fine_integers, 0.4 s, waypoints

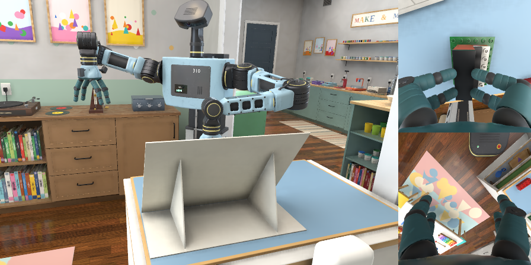R 424 -282 273, 0 0 -100, 0 100 0, 112, tips 19 -66 131, 19 66 131, -19 66 131, -19 -66 131. L 399 225 67, 0 2 -100, 46 -89 -2, 20, tips 19 17 107, 19 -19 107, -19 -19 107, -19 17 106. Base. Camera 1247 550 460, -88 -39 -27, -41 91 3
42397,-28188,27258,2,31416,29,11170,1859,-6585,13115,1857,6570,13121,-1857,6570,13121,-1857,-6570,13121,39890,22456,6743,-30338,-7427,-101,2024,1857,1717,10692,1857,-1926,10701,-1857,-1916,10658,-1857,1733,10617,0,0,0

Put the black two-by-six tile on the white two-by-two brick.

42632,-28021,27259,2,31425,-4,11170,1859,-6583,13117,1857,6567,13123,-1857,6567,13123,-1857,-6567,13123,39801,22533,5998,-30773,-7543,-137,509,1857,1533,10736,1857,-1329,10633,-1857,-1309,10588,-1857,1336,10586,9,-16,-8
